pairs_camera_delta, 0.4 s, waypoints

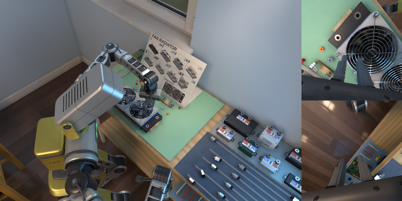R 39 395 993, 0 62 79, -8 -79 61, 27. L -2 21 1306, -1 62 79, -97 -18 13, 22. Base. Camera 1938, 0 -62 -79

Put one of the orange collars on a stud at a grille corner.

R: position x=+0 y=+0 z=+0 | L: position x=+77 y=-82 z=+122 rotation rx=+0.4 ry=+14.9 rz=+18.3 | base forward=+0 left=+0 turn_left=+0.0
